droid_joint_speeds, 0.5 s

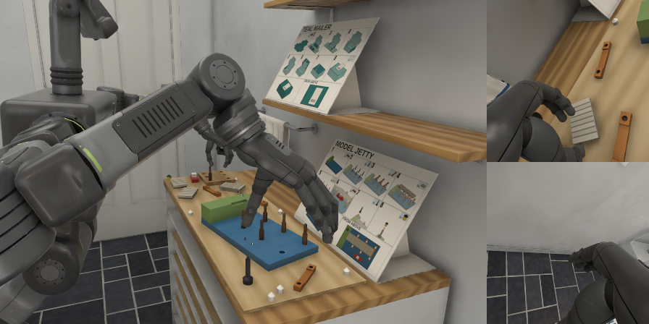R joints 115 87 -85 123 -107 92 -124, 399 -421 1054, 0 0 -100, 91 -42 0, 96, tips 15 -12 123, 21 106 124, 4 106 125, -13 107 122, -28 104 102. L joints 85 95 -91 92 109 -46 -32, 415 538 871, 0 0 -100, -94 34 0, 40, tips 15 -19 124, 23 -74 126, 6 -74 126, -10 -40 66, -22 -40 59. Torso joints 246. Base. Camera 242 -919 1295, 18 95 -27, 98 -18 0

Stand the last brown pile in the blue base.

[0.01, 0.00, 0.00, 0.00, 0.01, 0.01, 0.00, 0.00, 0.000, 0.000, 0.000, 0.000, 0.000, 0.000, 0.000, 0.000, 0.000, 0.000, 0.000, 0.000, 0.000, 0.000, 0.000, 0.08, 0.02, -0.13, -0.45, 0.39, -0.16, -0.59, 0.58, 0.000, 0.000, 0.000, 0.000, 0.000, 0.000, 0.000, 0.000, 0.000, 0.000, 0.000, 0.000, 0.000, 0.000, 0.000, -0.003, 0.000, 0.000, 0.000]
